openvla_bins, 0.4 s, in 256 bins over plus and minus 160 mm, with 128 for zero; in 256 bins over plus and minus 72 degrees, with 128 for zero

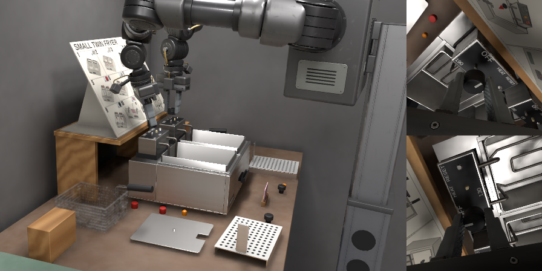R -110 -93 1493, -6 95 29, 93 16 -32, 29. L -162 -47 1327, 20 91 37, -33 -29 90, 29. Base. Camera 1378, 6 -96 -29

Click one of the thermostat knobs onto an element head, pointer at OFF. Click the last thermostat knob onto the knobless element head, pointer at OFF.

126 140 130 128 128 128 0 128 139 132 128 128 128 1 128 128 128
